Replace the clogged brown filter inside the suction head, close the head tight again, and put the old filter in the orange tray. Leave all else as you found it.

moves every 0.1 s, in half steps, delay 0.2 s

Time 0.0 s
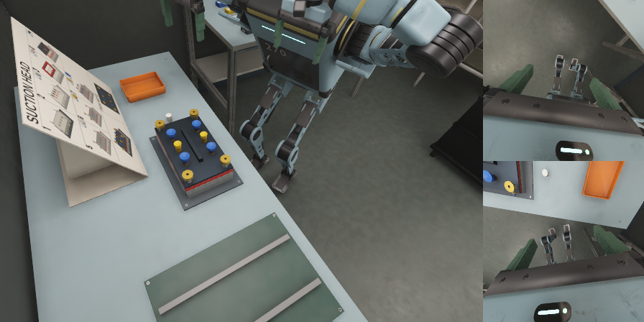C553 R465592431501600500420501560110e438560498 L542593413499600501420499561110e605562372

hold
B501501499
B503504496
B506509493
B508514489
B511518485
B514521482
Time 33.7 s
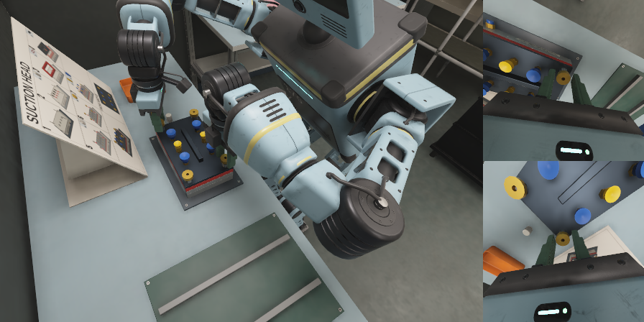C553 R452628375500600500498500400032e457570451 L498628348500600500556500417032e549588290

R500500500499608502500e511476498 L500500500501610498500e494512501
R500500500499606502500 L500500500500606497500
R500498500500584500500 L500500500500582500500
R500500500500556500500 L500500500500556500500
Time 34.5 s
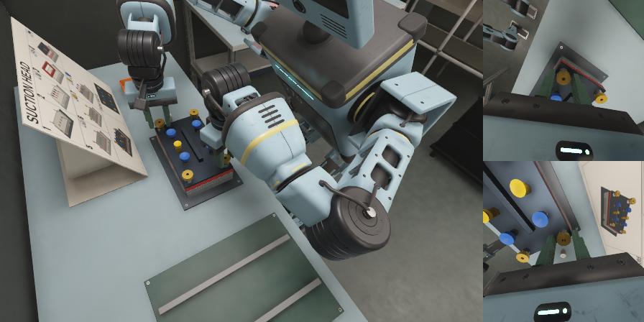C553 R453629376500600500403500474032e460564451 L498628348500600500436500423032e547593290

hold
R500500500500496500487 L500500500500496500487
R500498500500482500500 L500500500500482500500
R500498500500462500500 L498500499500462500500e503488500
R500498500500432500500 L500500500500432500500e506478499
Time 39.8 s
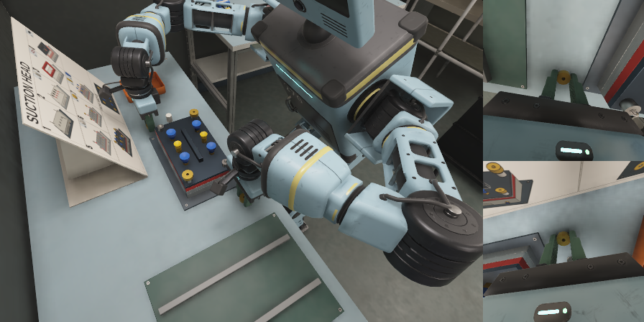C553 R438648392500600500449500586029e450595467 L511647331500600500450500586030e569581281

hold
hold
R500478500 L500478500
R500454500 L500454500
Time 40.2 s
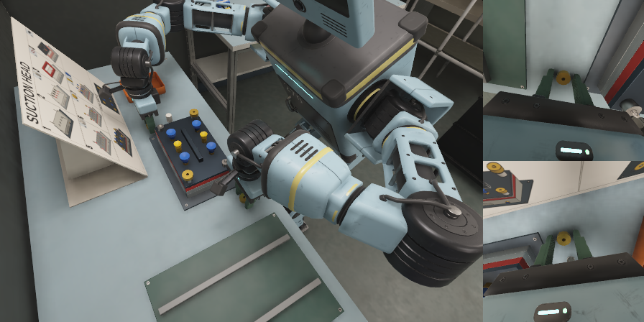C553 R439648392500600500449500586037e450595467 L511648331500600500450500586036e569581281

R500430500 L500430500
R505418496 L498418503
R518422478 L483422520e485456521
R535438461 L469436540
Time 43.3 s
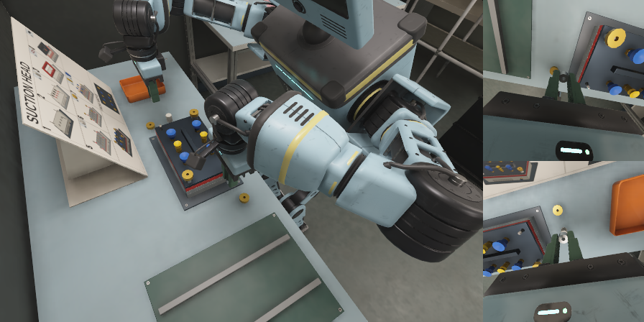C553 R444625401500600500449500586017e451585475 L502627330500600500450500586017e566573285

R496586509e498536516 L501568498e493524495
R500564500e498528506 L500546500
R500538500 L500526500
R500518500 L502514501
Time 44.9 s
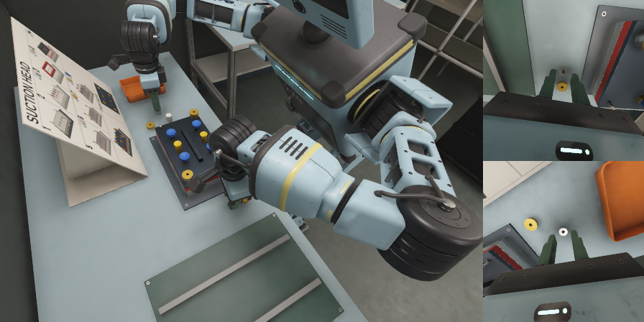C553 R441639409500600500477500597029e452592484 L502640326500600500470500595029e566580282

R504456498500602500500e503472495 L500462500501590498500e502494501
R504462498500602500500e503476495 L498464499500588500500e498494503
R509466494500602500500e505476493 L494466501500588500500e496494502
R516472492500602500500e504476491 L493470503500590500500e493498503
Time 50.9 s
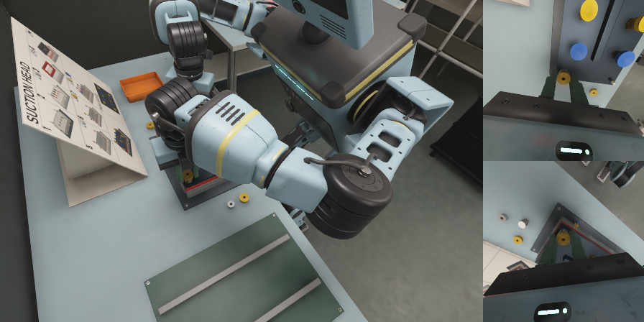C553 R474629388500600500599500489025e453577461 L476629335500600500585500553025e544581296

R502498501501390498500e497512498 L500500500500390500500
R502498501501390498500 L500500500497390500500
R500498500501392498500 L500500500497390500500e503478507
R500498500501392498500 L500500500500392500500
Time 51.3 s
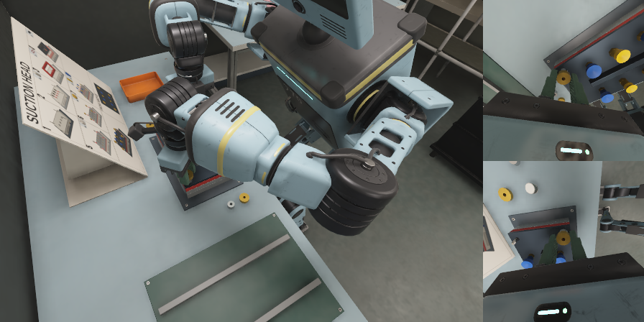C553 R474629388500600500575500566025e452581461 L476629335500600501518499598025e544578296

R501498498500390500500 L500500500500392500500
R501498498500390500500e498512496 L500498500500390500500e504482505
R501498498501390498500 L500500500500390500500
R501498498501390498500 L500500500497390500500e501480508
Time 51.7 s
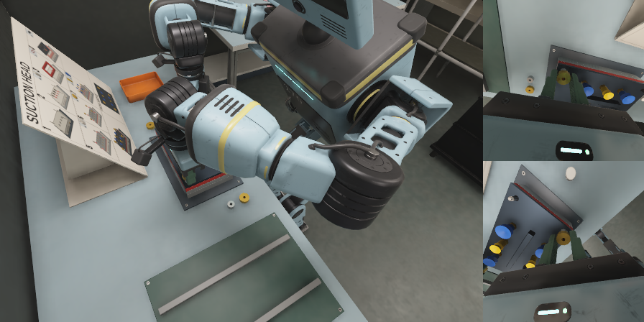C553 R474629388500600500502500600025e451585460 L476629335500600501440499580025e545575297

R501498498500390500500 L500500500498390499500
R501498498500390500500e498510496 L500500500500390500500e503478510
R501498498500390500500 L502500501500392500500
R501498498500394500500 L502500501500396500500
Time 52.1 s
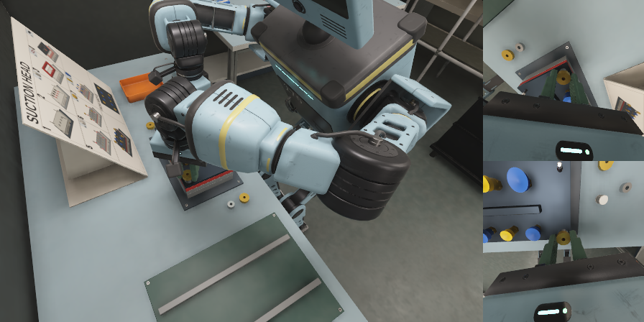C553 R474629388500600500427500569025e451589459 L476629335500600501400500508025e545571299

R502498497500418500500 L502500501498418499500e501482508
R502498497500448500510 L502500501498448499510
R502498497500490500507 L502500501500490500507
R501500498500532500500 L501500498500532500500
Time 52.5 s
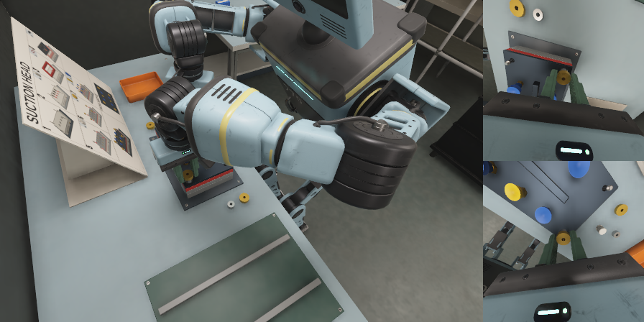C553 R474629388500600500400500507026e450591459 L476629335500600500417500444025e546567300

R500500500500572500500e501484506 L500500497500572500500
R499502502500596500500 L498500499500596500500
R499500502500608500500 L500498500500608500500e496516495
R500500500500610500500 L500500500500610500500
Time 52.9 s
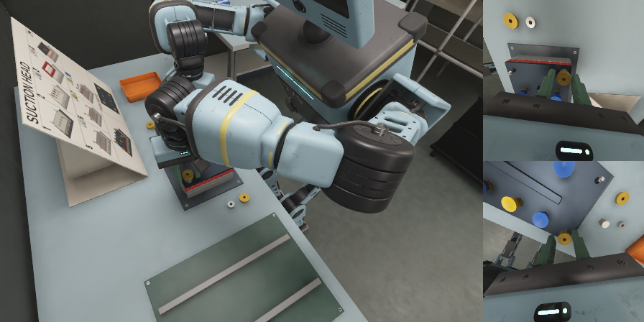C553 R474629388500600500408500539032e451590458 L476629335500600500403500474032e546568300

R500498500500610500500e503482502 L500500500500610500500
R500500500500610500500 L500500500501610498500e500516493
R500500500499610502500 L500500500501610498500
R500500500499608502500 L500500500500610500500
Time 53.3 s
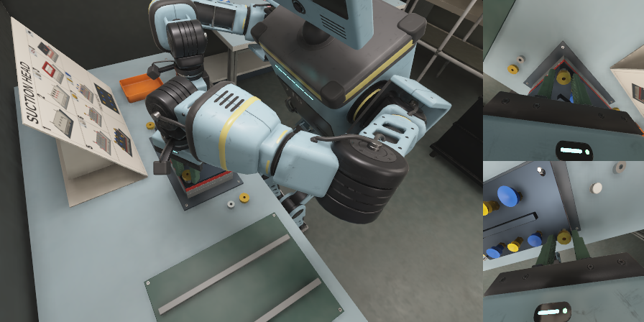C553 R474629388500600500457500590032e451587459 L476629335500600500410500545032e545572298

R500500500500610500500 L500500500500610500500e498512496
R500500500500610500500 L500500500501608498500
R499500502499608502500e505480503 L499500502501610498500
R499500502499608502500 L500502500500610500500
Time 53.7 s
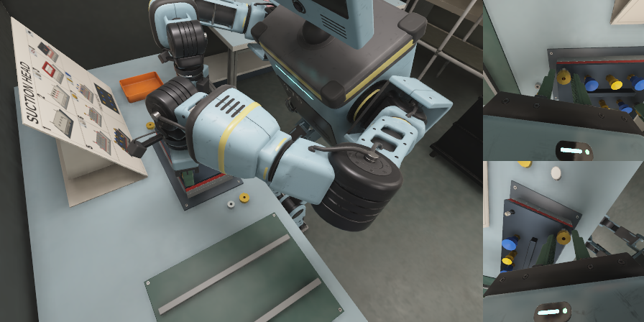C553 R474629388500600501547500588032e452583460 L477629335500600500483500599032e545576297

R500500500499610502500 L500500500500610500500e500510497
R501500498500610500500 L500500500500610500500
R500500500500610500500e506478502 L500500500500610500500
R500500500499608502500 L500500500501608498500
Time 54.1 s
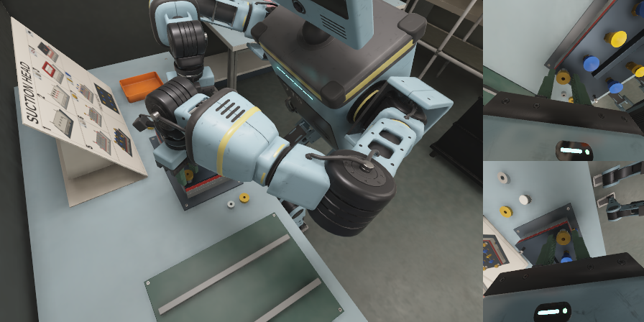C553 R474629388500600500597500525032e452580461 L476629335500600500562500579032e544579296

R500500500499608502500 L500500500501608498500e500512497
R500500500500608500500 L500500500500610500500
R499500502500610500500 L500498500500610500500e498508499
R500500500499610502500 L500500500500610500500
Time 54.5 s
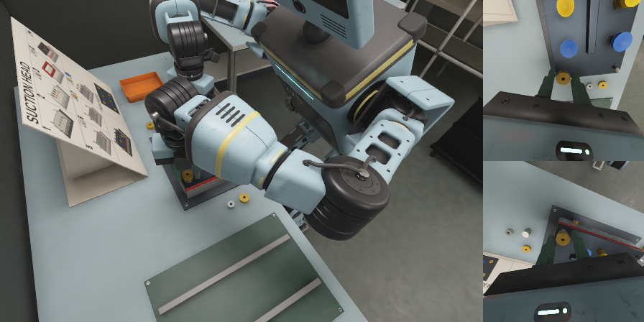C553 R474629388500600500584500445032e454575461 L477629335500600500600500507032e543582296

R500500500499610502500e509474504 L500500500500610500500
R500500500500608500500 L500502500500608500500e498510499
R499498502500608500500 L500500500501610498500
R500500500499608502500 L500500500501610498500e501506498
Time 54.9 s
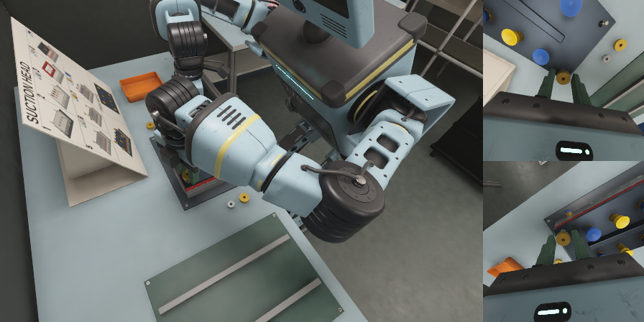C553 R474629388500600500516500401032e455571462 L477629335500600500572500431032e543585295

R500500500499610502500 L498500499500610500500
R500500500500606500500e513472499 L500500500500606500500
R500500500500582500500 L500500500500582500500
R500500500500556500500 L500500500500556500500
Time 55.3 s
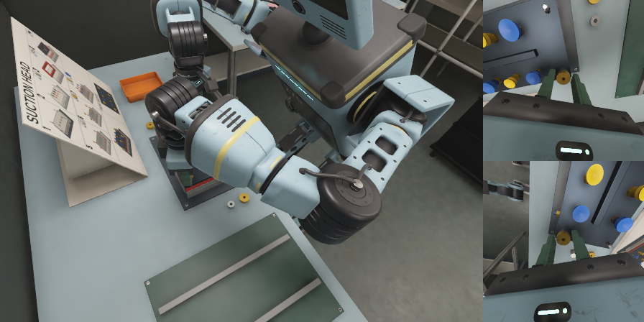C553 R474629388500600500438500421032e457566462 L476629335500600500498500400032e542586295

R500500500500528500500 L500500500500530500500
R500500500500508500500
R500500500 L500500500
R500500500500500500500
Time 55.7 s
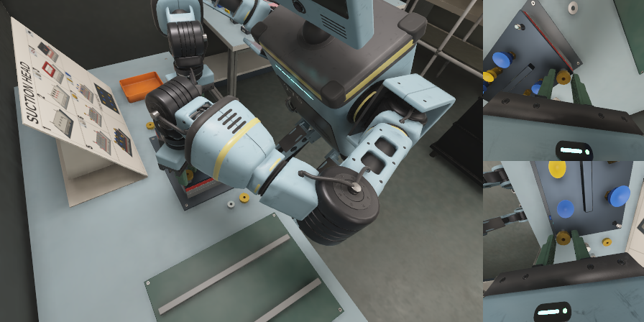C553 R474629388500600500415500448032e459562462 L476629335500600500462500407032e542588295

hold
R500500500500496500487 L500500500500496500487
R500500500500480500500 L500500500500480500500
R500500500500460500500 L500500500500458500500
R500500500500430500500 L500500500500428500500e502490501
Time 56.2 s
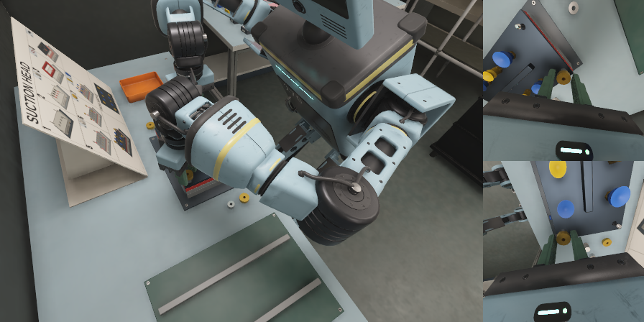C553 R474629388500600500416500446026e459562462 L476629335500600500465500406026e542588295

R500500500500402500500 L500500500500404500500
R500500500501392498493 L500500500500394500494e502490501
R500500500501390498504 L500500500500390500500
R500500500501390498500e493520500 L500500500500390500500e503488500
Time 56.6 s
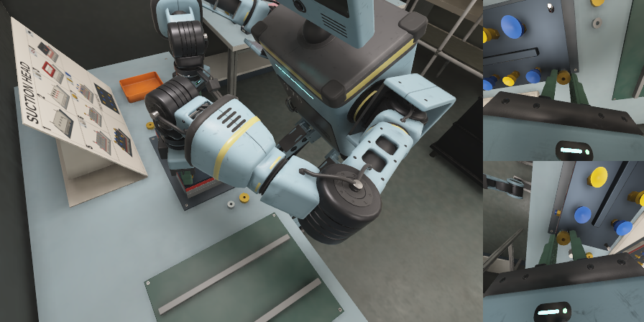C553 R474629388500600500451500413025e457566462 L476629335500600500513500401024e542586295

R500500500501390498500 L500500500499390502500
R500500500500390500500 L500500500499390502500e500486503
R500500500500390500500 L500500500500390500500
R500498500500390500500e494516498 L500500500500390500500
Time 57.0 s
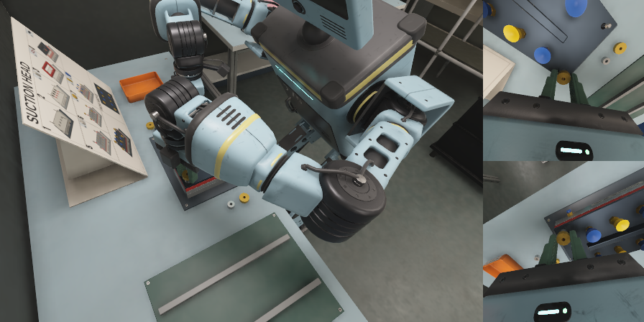C553 R474629388500600500541500409025e455571462 L476629335500600500588500452024e543584295

R501498498501392498500 L500500500500392500500
R501498498501390498500 L500500500499390502500e504486501
R501498498500390500500 L500500500499390502500
R501498498498390499500 L500500500498390499500e501482506
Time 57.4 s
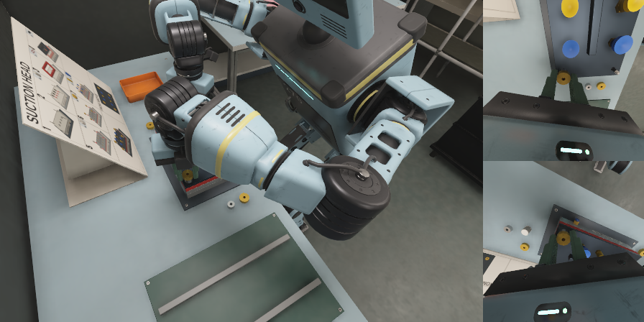C553 R474629388500600500592500460025e454576461 L476629335500600501597500522024e543582296

R501498498500392500500e496516499 L500500500500392500500
R501498498501390498500 L500500500500390500500
R501498498501390498500e497512498 L500500500500390500500
R501498498500390497500 L500500500500390500500
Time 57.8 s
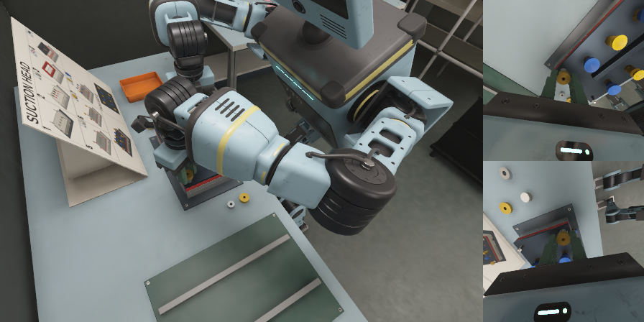C553 R474629388499600500587500549025e452580461 L476629335500600500540500592024e544578296

R501498498500392497500 L502500501499392502500e505482503
R501498498500390500500 L502500501497390500500
R501498498500390500500e498514496 L502500501498390499500e503480507
R501498498501390498500 L502500501500390500500
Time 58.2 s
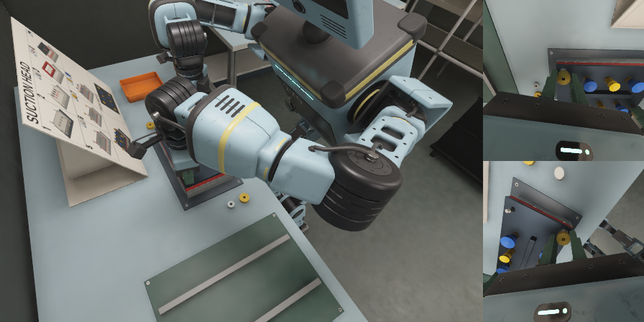C553 R474629388500600500522500598025e452584460 L476629335499600500459500591024e545576297

R501498498501390498500 L502500501500390500500e503482507
R501498498500390500500e498514496 L502500501500392500500
R501498498500390500500 L502500501500392500500
R501498498500392500500e498510496 L502500501500392500500e505480506
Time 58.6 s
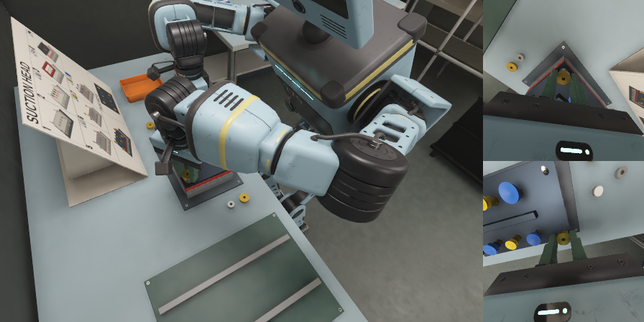C553 R474629388500600500442500582025e451588459 L476629335500600500405500530024e545572298

R501498498500394500500 L502500501500394500500
R501498498500416500500 L502500501500416500500
R501498498500448500510 L502500501500448500510
R501498498500490500507 L502500501500490500508e500494503
